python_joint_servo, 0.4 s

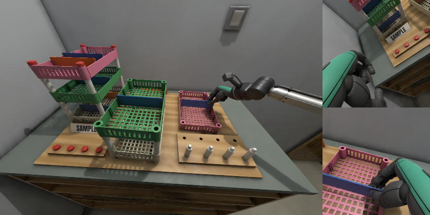R joints 86 80 -82 111 65 -44 66, 563 -306 959, 19 39 -90, 95 -31 7, 0, tips 15 40 124, 23 52 125, 6 53 125, -10 43 56, -22 42 51. L joints 120 134 -67 132 111 -92 -6, 226 445 1112, 0 0 -100, -99 15 0, 19, tips 17 -23 107, 17 -71 107, 7 -44 74, -10 -40 66, -21 -39 60. Torso joints 234. Base. Camera 148 -9 1295, 76 -9 -64, -10 -99 1
right.servo_j([1.498, 1.403, -1.432, 1.936, 1.133, -0.763, 1.152])
right.gripper.move(0.000)
right.move_thumb(0.015, 0.040, 0.124)
right.move_index(0.023, 0.052, 0.125)
right.move_middle(0.006, 0.053, 0.125)
right.move_ring(-0.010, 0.043, 0.056)
right.move_little(-0.022, 0.042, 0.051)
left.servo_j([2.096, 2.334, -1.170, 2.305, 1.934, -1.614, -0.106])
left.gripper.move(0.019)
left.move_thumb(0.017, -0.023, 0.107)
left.move_index(0.017, -0.071, 0.107)
left.move_middle(0.007, -0.044, 0.074)
left.move_ring(-0.010, -0.040, 0.066)
left.move_little(-0.021, -0.039, 0.060)
torso.move(0.234)
base.move(0.000, 0.000, 0.000)

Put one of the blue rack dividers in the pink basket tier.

right.servo_j([1.482, 1.401, -1.439, 1.934, 1.114, -0.744, 1.165])
right.move_thumb(0.018, 0.059, 0.116)
right.move_index(0.022, 0.042, 0.122)
right.move_middle(0.005, 0.045, 0.121)
right.move_little(-0.021, 0.041, 0.051)
left.move_index(0.017, -0.071, 0.108)
left.move_middle(0.006, -0.044, 0.074)
